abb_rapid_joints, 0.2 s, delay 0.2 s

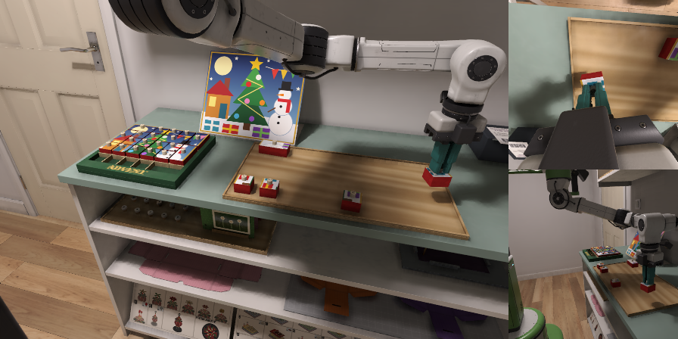R joints 18 69 81 75 -67 -92 74, 612 -475 104, 0 -1 -100, -26 97 -1, 12. Torso joints 454. Base. Camera -86 -238 467, 82 23 -52, 27 -96 0
MoveAbsJ [18.4,69.1,81.3,75.2,-67.4,-92.3,73.7], vmax, fine, tool0;
g_MoveTo 11.5;
Set_torso [453.8];
Set_base [0.0,0.0,0.0];

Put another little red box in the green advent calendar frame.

MoveAbsJ [4.7,65.5,83.1,94.0,-65.8,-98.0,51.7], vmax, fine, tool0;
g_MoveTo 0.0;
Set_torso [455.0];
Set_base [0.3,0.0,0.0];
